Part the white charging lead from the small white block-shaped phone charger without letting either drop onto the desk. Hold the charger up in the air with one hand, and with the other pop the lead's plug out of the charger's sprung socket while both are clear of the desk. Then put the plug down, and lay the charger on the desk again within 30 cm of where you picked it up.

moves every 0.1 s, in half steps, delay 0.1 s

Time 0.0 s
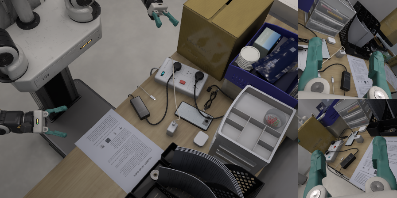C561 R436741360600507505502536407072e334679372 L523737460547507412422458454072e481657496

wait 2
R504508502501498504500
R511520504505494512500
R519534505508490519500e524504472
R528550505511488525500e533506462 L500498500
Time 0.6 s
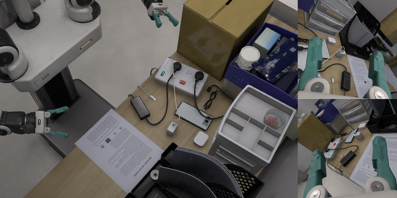C561 R438744360599512508503538408072e336679370 L523737460547507412422458454072e481657496

R534562506511486532500e547508453
R539574506511484541500e560504447
R544582505509486548500e573504444
R549590503506488555500e590506443
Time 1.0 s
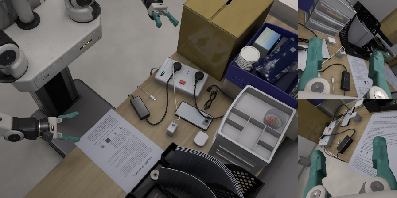C561 R445757361593533519502546411072e344680361 L523737460547507412422458454072e480657495

R554590499502492556500e603504448
R561588496495498556500e616506455
R569582495488504554500e627506464
R577572493480508551500e635506478
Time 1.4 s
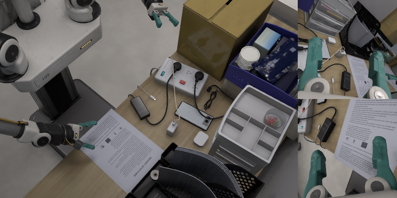C561 R456775361574563523489545411072e364682350 L523737460548507412422458454072e481657495

R586560493473512543500e639508491
R595546499469518534500e641510507
R606528502464522522500e637510521
R614510514462524511500e634510536
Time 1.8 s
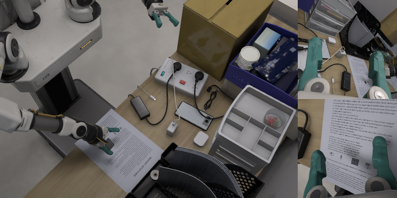C561 R474787360555583505471524407072e391684348 L523737460548507412422458454072e481657495

R614494527464524501500e624510548
R613482538467524491500e614510558
R605472548470522483500e599510563
R597464557474518478500e586508566
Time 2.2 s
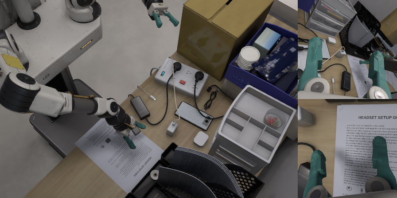C561 R497786365553582477457503410072e416686356 L523737460548507412422458454072e480657495

R583460561478516477500e571508563
R568460560482512476500e559510558
R553464554486510477500e545506551
R540470545492506481500e533502543
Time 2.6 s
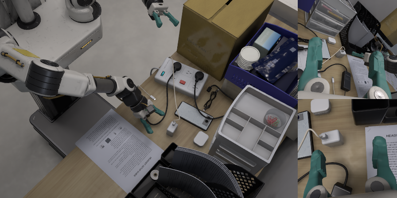C561 R513779377562568461448498415072e431688368 L523737460547507412422458454072e480657495

R526480531496504485500
R511488517
R502494506
R498496501499500498500
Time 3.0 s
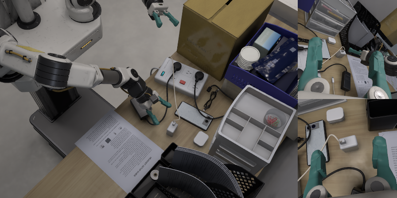C561 R518776382566562457446500416072e435689375 L523737460547507412422458454072e480657495

hold
hold
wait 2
R496498498
R494496499
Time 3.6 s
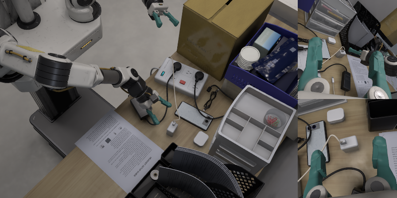C561 R518776382566562457446500416072e436689375 L523737460547507412422458454072e480657495

hold
hold
hold
R503516497
R509536495
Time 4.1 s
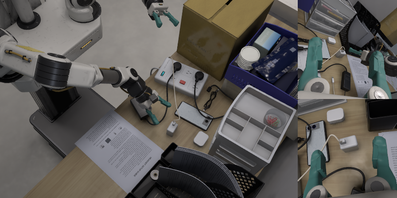C561 R518775382566562457446500416072e435688375 L523737460547507412422458454072e480657495

R518558493500498500500
R522572492500496500500 L497498500
R525580489
R525576492
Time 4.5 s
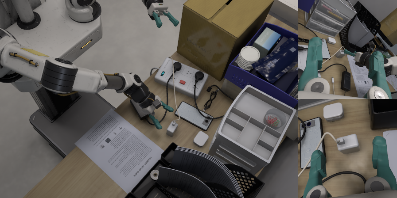C561 R521786381566562458446500416072e439698375 L523737460547507412422458454072e480657495

R522564489500498500500
R519552489
R515538490
R511528491
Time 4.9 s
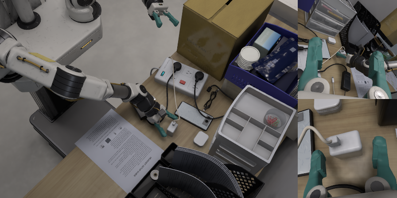C561 R526799379567562459447500415072e441710379 L523737460547507412422458454072e480657495

R506514495
hold
hold
R497498500502500499460
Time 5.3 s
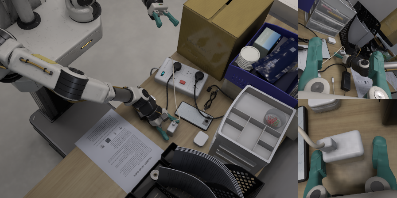C561 R528803378567562459448500415072e442715380 L523737460547507412422458454072e480657495

R499498498502500499460
R497498500500500500460
R497498500
hold
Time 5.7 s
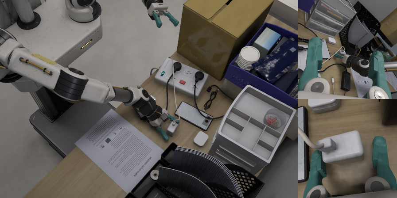C561 R528803378567562459448500415069e442715380 L523737460547507412422458454072e480657495

R497498500499500498460
R497498500499500498490
R497498500500500500490
R499498498500500500490
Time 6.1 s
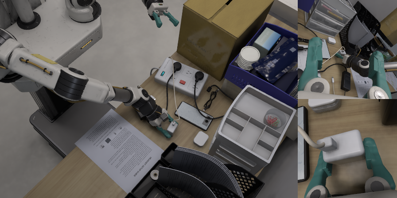C561 R528803378567561458448500415045e442715380 L523737460547507412422458454072e480657495

hold
hold
hold
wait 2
R498480501499494498500 L497502487502500509500
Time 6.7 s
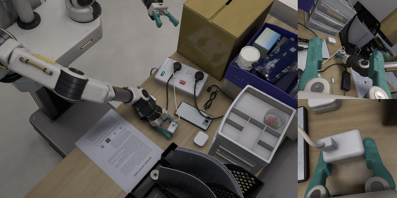C561 R528803378567562459448500415045e442715380 L523737460547507412422458454072e480657495

R497458500495488497500 L494504471504498517495
R496434498489480493500 L493508451507496530500
R495422497485472489500 L493512435511496541490
R496424495481462487500 L491514424514496548500
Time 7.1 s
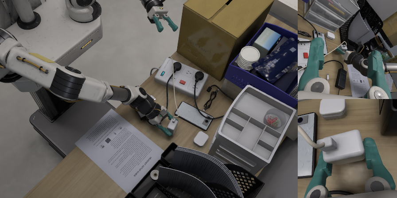C561 R528795378573558462456497410045e441709377 L523739454547517413429448452063e479655492

R495436497478456487500 L490516420514496551496
R492448496477454485500e473466468 L492516418514494554500
R490454498477454485500 L492516418514494554496
R492460496477454485500 L490516420515494552500
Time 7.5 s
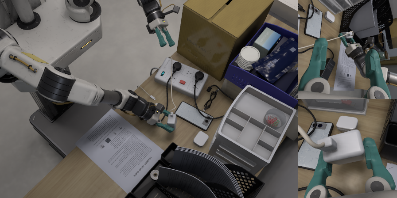C561 R527783377586546478482486403045e436700371 L522742438539540417452432445055e473649482

R492462496476452484500 L489516418514494554495
R490462498476452484500 L489514418514494554500
R490462498477454485500 L489514418514496554496
R490464498477454485500 L489514418514496554500
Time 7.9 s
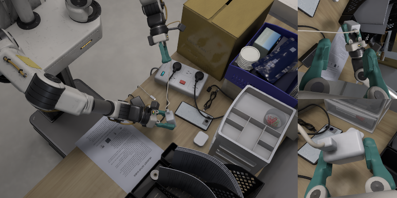C561 R526776377593536499511470405045e429697363 L520746422524559423480425437046e470648476

R490466498477454485500 L489514418514494554496
R490470498480458485500e471508475 L490512420514494554500
R490472498484464487500 L490512420514494554496
R493480498488474492500 L489512421514494554500
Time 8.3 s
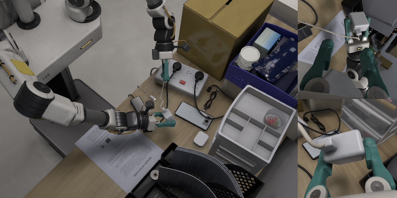C561 R524770376593529522534455417045e422698357 L519749405502571429509430430038e475651469

R494486499493484495500 L490512422514494554497
R496494501496492498500 L489512431513494547500
R497496500 L492510444511494538500
L492504462507496528500
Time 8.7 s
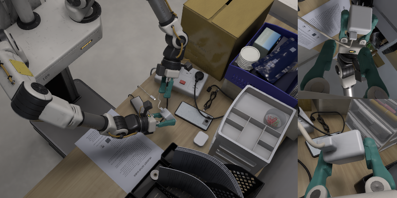C561 R523768376591527530540450423045e421697356 L517752390480574436533444424034e481658458

L494500477504498517500
L497500490
hold
hold
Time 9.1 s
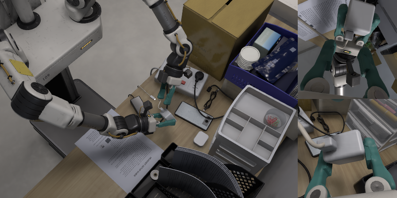C561 R523767376591527530540450423045e421697356 L517753386473574438540450423034e484662454

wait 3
R500498503 L496496501
hold
L496496501
hold
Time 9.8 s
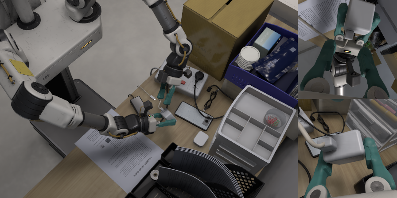C561 R524768376591527530540450423045e421697356 L516752386473573438540450423034e483662454

hold
L505514493500500500495
L510528487
L500534479500498500500
L488530473
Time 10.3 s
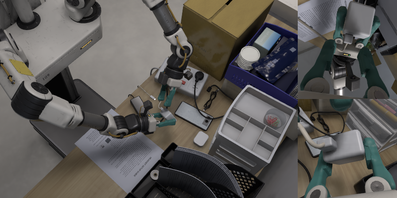C561 R524767376591527530540450423045e421697356 L517755384473573438540450423034e485664453

L478522474
R497496503 L479516478
L485508489
hold
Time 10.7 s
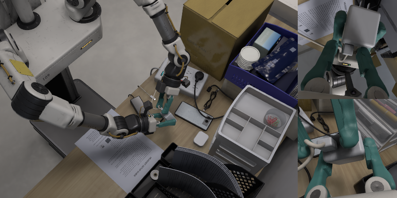C561 R523768376591527530540450423045e421697356 L515760380473573438540450424029e486667450

hold
L496500498500500500471
hold
hold
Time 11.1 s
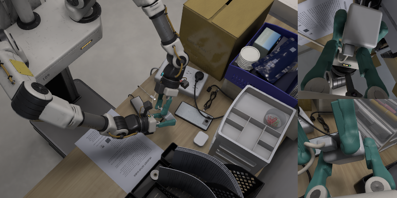C561 R523768376591527530540450423045e421697356 L514760379474573437541449424029e486667450

hold
hold
hold
hold
